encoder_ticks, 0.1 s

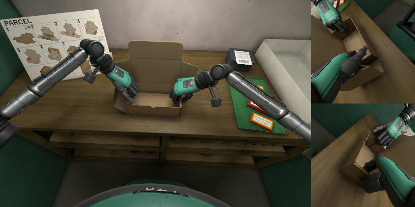R joints 42 38 -51 93 79 -62 -58, 479 -77 44, 15 5 -99, 2 100 5, 6, tips 16 35 124, 23 56 124, 6 56 124, -10 44 55, -22 42 50. L joints 47 41 -46 92 72 -85 -53, 477 182 72, 1 29 -96, -3 96 29, 0, tips 65 -96 79, 23 -80 105, 5 -84 111, -13 -78 106, -32 -69 91. Torso joints 295. Base. Head 3 50. Camera 106 4 540, 58 4 -81, 6 -100 0
2529,2482,1470,3107,2949,1346,1386,6,16,35,124,23,56,124,6,56,124,-10,44,55,-22,42,50,2583,2509,1525,3092,2864,1077,1446,0,65,-96,79,23,-80,105,5,-84,111,-13,-78,106,-32,-69,91,295,0,0,2048,2084,2621

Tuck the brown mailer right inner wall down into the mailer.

2522,2493,1473,3126,2937,1354,1418,4,15,35,124,23,56,124,6,56,124,-10,44,56,-21,42,51,2602,2514,1537,3117,2882,1043,1467,0,65,-96,79,24,-83,106,5,-84,111,-13,-80,107,-32,-69,92,295,0,0,2048,2085,2621
